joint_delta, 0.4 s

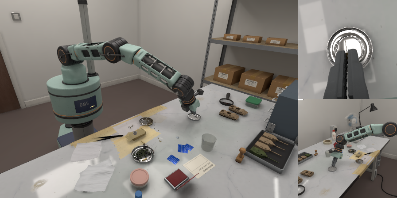R joints -13 74 11 41 25 58 95, 761 344 19, 2 55 -84, 100 -3 0, 3. Torso joints 35. Camera 1164 -355 484, -66 60 -44, 67 75 2

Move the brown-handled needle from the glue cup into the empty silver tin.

R499518500486500498497497
